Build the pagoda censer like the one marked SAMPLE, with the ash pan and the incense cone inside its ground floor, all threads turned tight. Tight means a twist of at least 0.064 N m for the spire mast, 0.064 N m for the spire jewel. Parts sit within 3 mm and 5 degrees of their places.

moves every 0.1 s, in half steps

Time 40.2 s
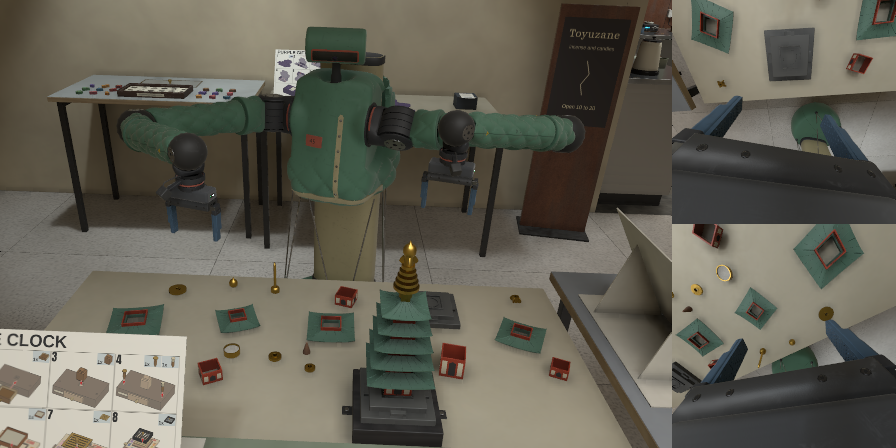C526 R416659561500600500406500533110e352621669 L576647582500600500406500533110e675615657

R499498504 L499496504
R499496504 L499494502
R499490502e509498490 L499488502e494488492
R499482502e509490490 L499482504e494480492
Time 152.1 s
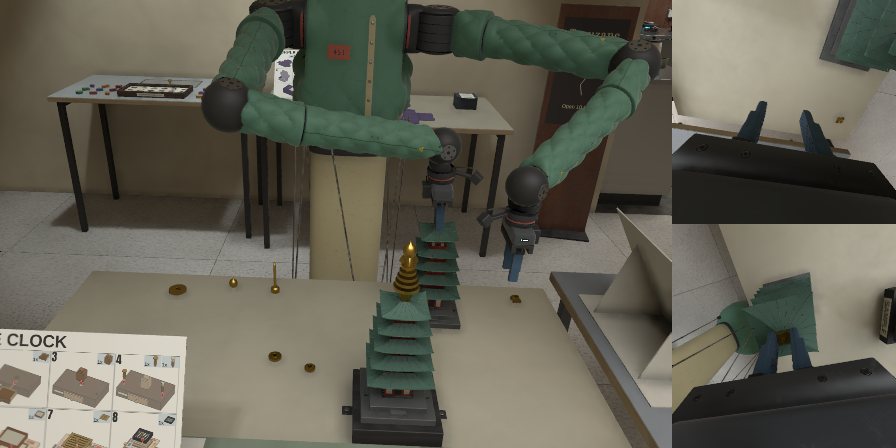C526 R569653569508599508494508401017e441574557 L604662526500600500507500600047e686554608

hold
hold
R497496503 L497496501
hold
hold
L497496503
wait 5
R497498501
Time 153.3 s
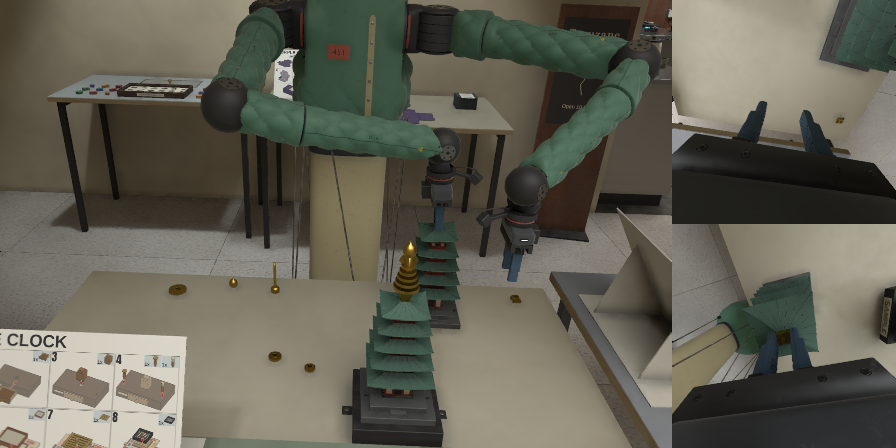C526 R569653569508599507494508401017e441574557 L603662526500600500507500600047e686554608

R499502502
R499506504
R499504504
R501500504
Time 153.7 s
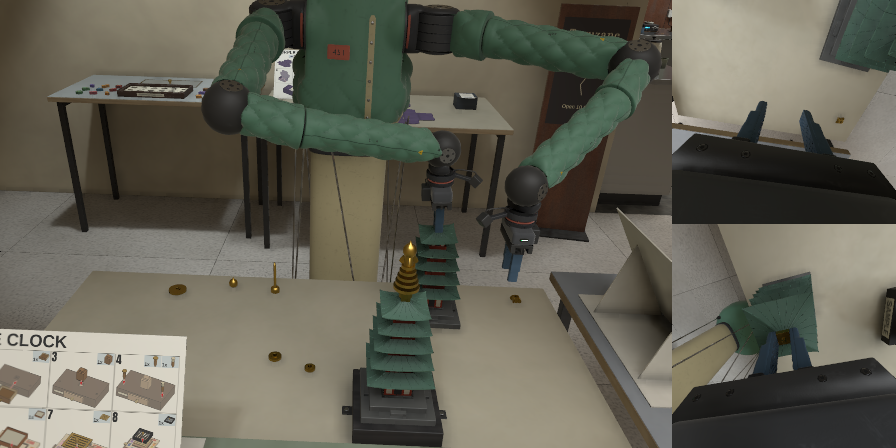C526 R569655569508599508494508401017e441575557 L604662526500600500507500600047e686554608

R501498504497500501500
R499498502494500504500
R499498502493500508500
R501500504490500511500
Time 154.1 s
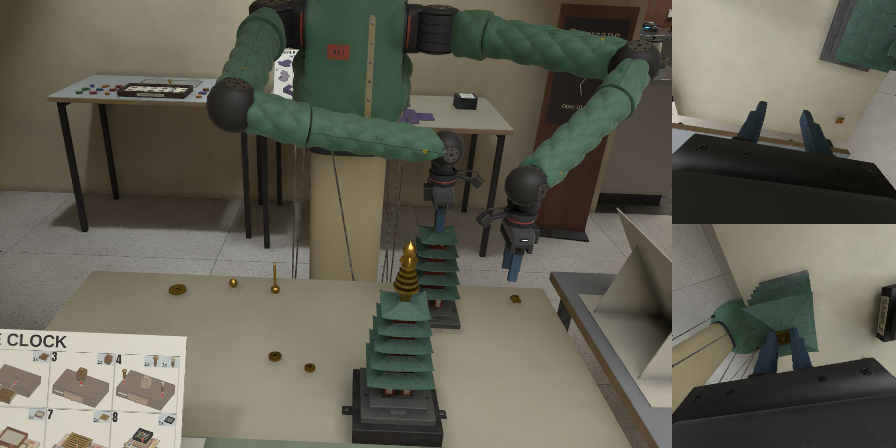C526 R570656569503600503493503400017e444573557 L604662526500600500507500600047e686554608

R501500504491500510500
R499498504
R497498503
hold
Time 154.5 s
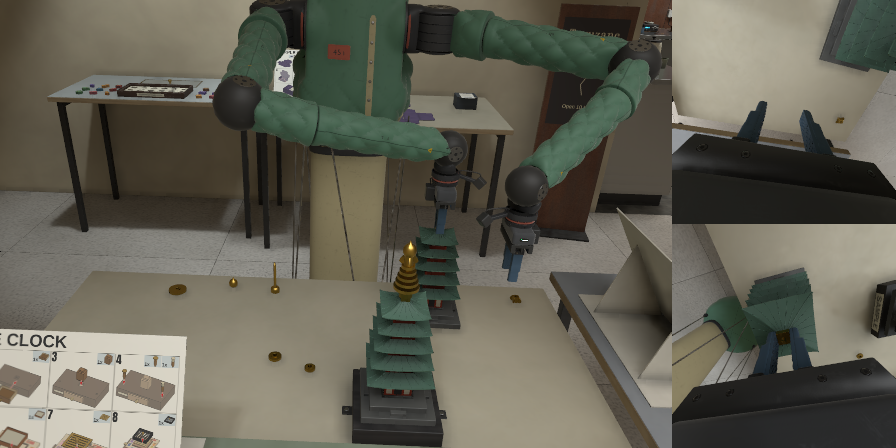C526 R570657569500600500493500400017e448572556 L604662526500600500507500600047e686554608

R497496501
hold
hold
hold
R497498503500500500511
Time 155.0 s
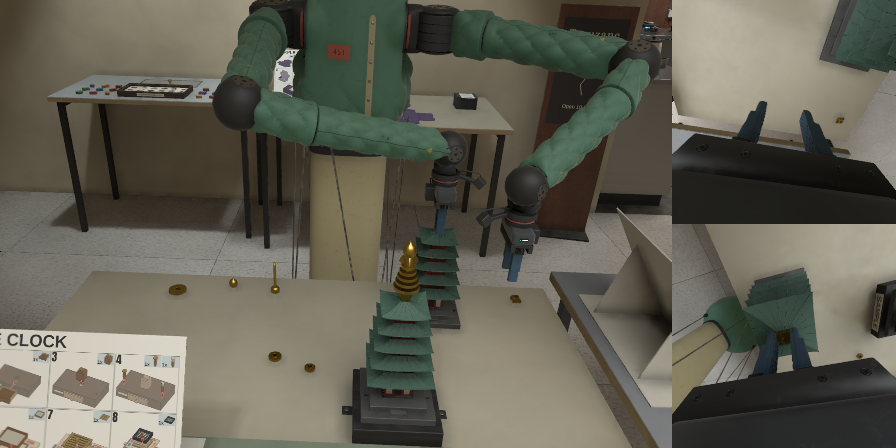C526 R570657569500600500493500400017e448572556 L604662526500600500507500600047e686554608

hold
hold
hold
R499486502
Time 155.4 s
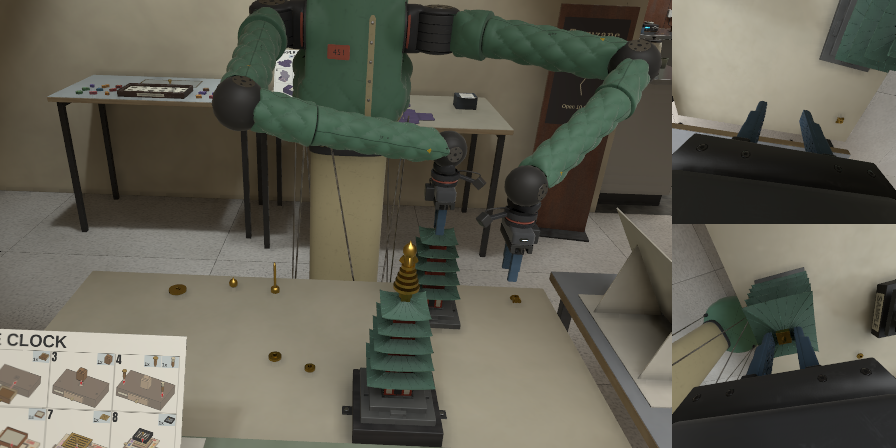C526 R570657569500600500493500400028e447572556 L603662526500600500507500600047e686554608

R499464502
R486454504e493474496
R463464509500496500500
R433484518500490500500
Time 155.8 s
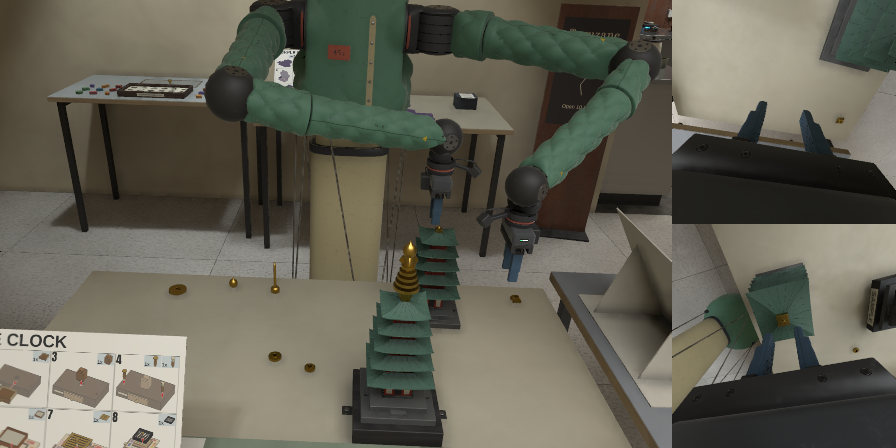C526 R566650570500600500494500400028e444567556 L604662526500600500507500600047e686554608

R400500522500482500500
R382514527500474500497e400498516
R377520527500472500500e396494521
R377524527502470501500e399494526
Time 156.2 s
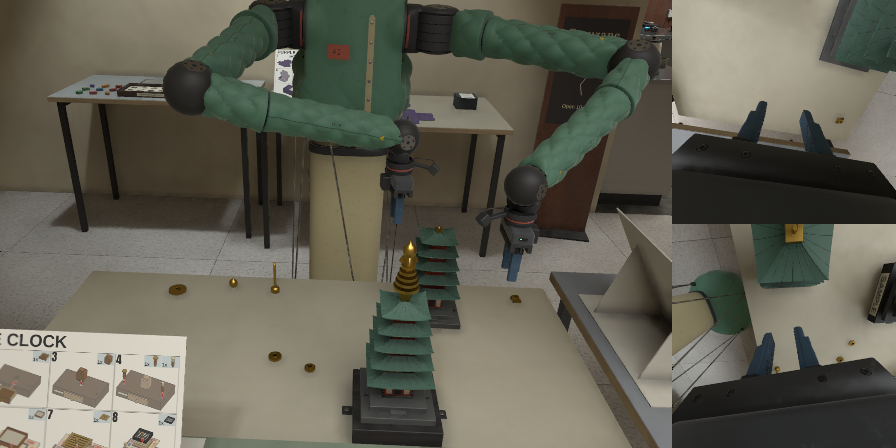C526 R539653576500600500515500401028e421565559 L603662526500600500507500600047e686554608

R375526529501470503500
R377526529500470500500
R377526527500470500500
R376528527500470500500e395490550
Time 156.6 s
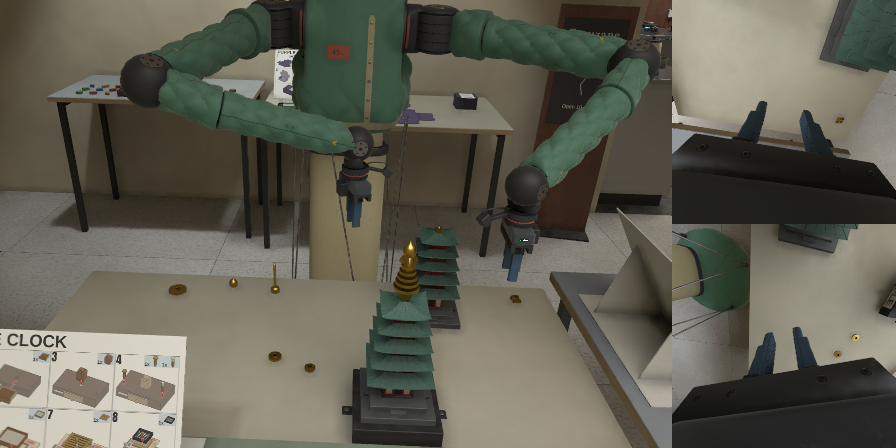C526 R512659581500600500538500407025e396564568 L604662526500600500507500600047e686554608

R373530528499470502500e398484553
R379530528499470502500e404486557
R377534527500470500500e402490567
R379536528502472501500e406488570
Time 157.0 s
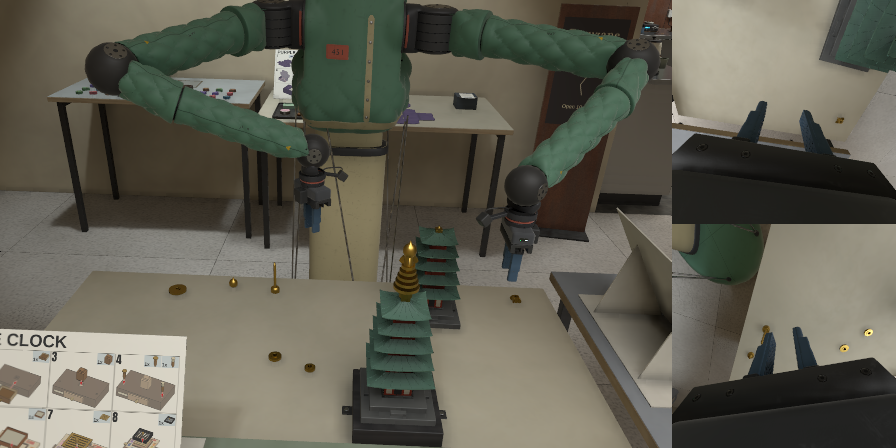C526 R485667587500600500558500418025e372561582 L603662526500600500507500600047e686554608

R379542528502470501500e411490574
R394548522500472500500e426504571
R413554520499478502500e437538572
R443562513499484502500e459546550
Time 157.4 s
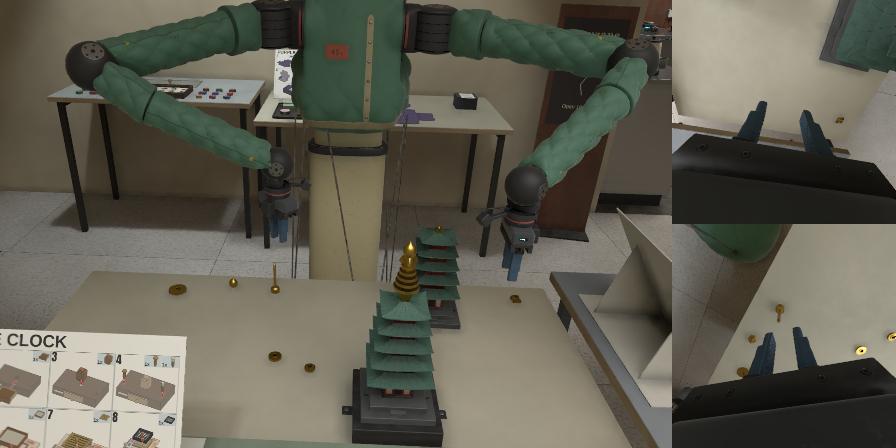C526 R463679592500600501572501431025e354563599 L603662526500600500507500600047e686554608

R470572507500490500500e493542516
R491562503e513532494
R497546501
R499526502
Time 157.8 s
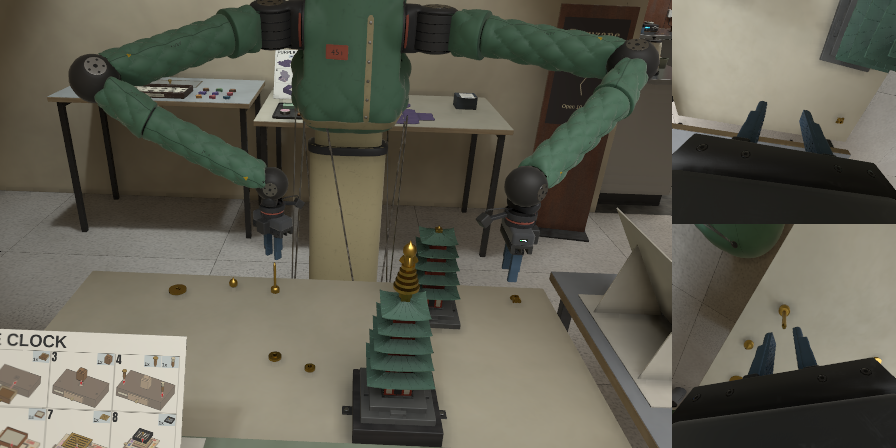C526 R461691592500600501574501433025e354571601 L603662526500600500507500600047e686554608

hold
hold
hold
hold
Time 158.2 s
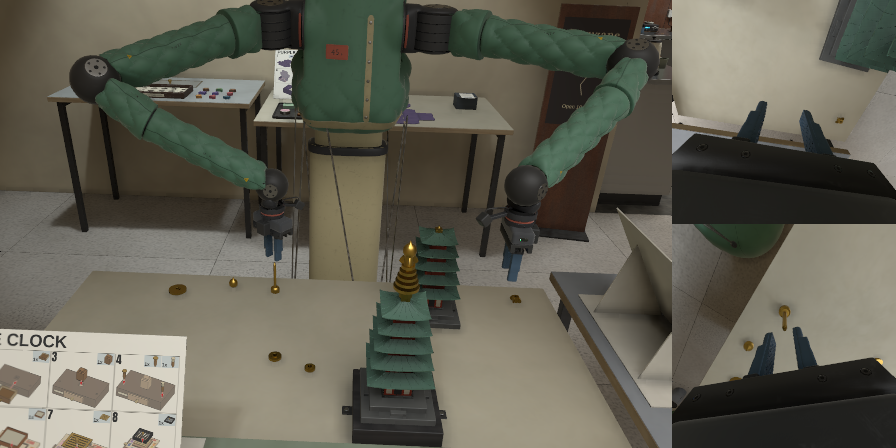C526 R461692592500600501574500433025e354572601 L603662526500600500507500600047e686554608

hold
hold
R499500502
hold
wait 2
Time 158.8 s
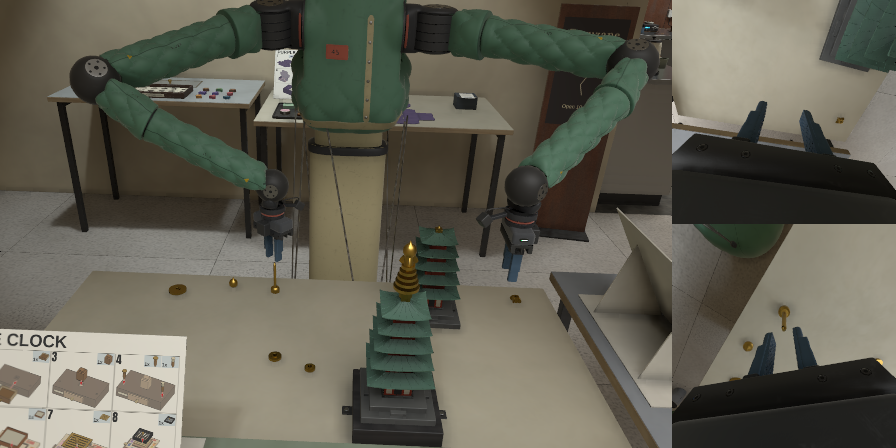C526 R461692592500600501574500433025e354572601 L603662526500600500507500600047e686554608

R499516502e502528507 L491492522501500509500
R499536502e501550515 L481488546501500521500
R499554504e511550506 L474486561501500534500
R501562504 L471484568504500546540
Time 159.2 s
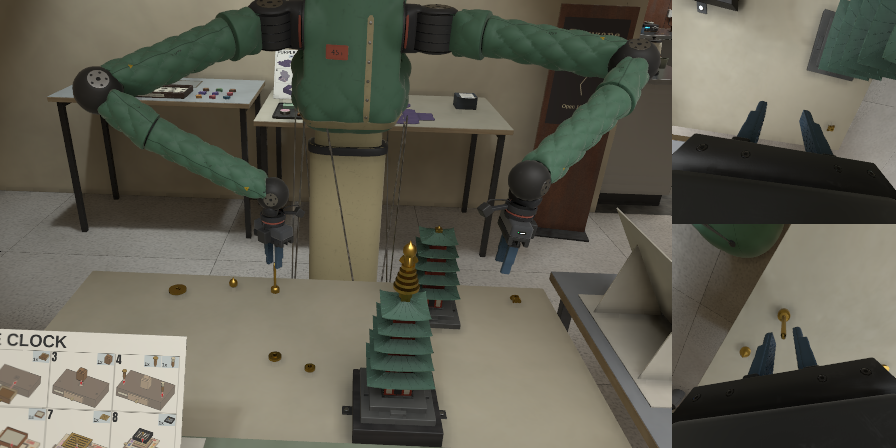C526 R462699592500600501574501433025e354579603 L600661534485599501507500600047e691555616

R501562503 L468482572504500552540
R499554502 L469480570503500554540
R497538501 L469480570503500554540
R497522501 L467480569504500552500
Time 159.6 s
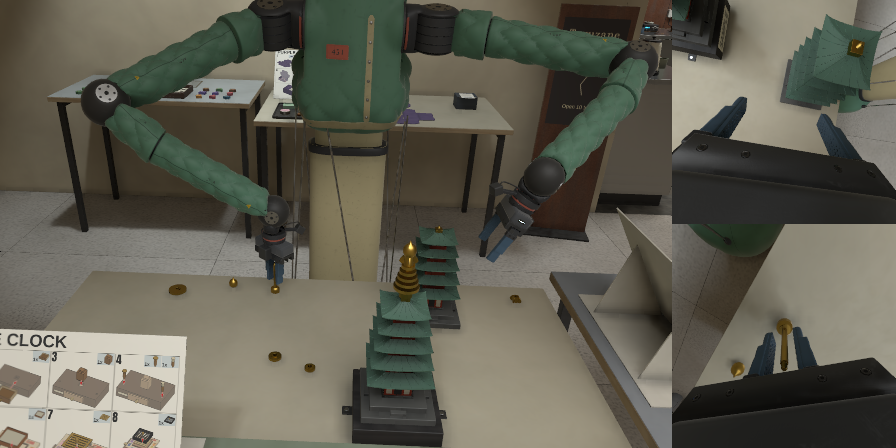C526 R462711592500600501574501433025e357587603 L594657550449586503507500600109e700559634

R499510502 L466478571503500554500
R499504502498500499474 L469476568502500551500
L474482561502498539500e510506533
L475490551502498526500e503508516
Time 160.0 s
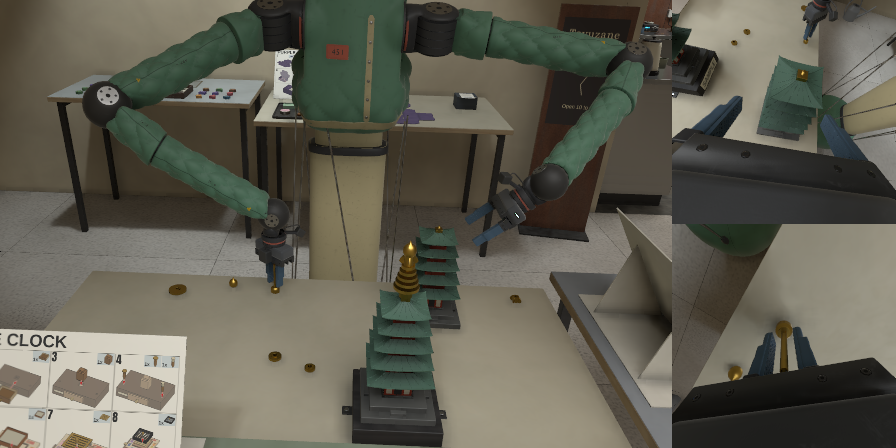C526 R462713592500600500574500433017e358588603 L587653564422563505506500600110e704561647

R497498501 L471500531e497512495
L468514519
L465518510
R497494501 L465520505
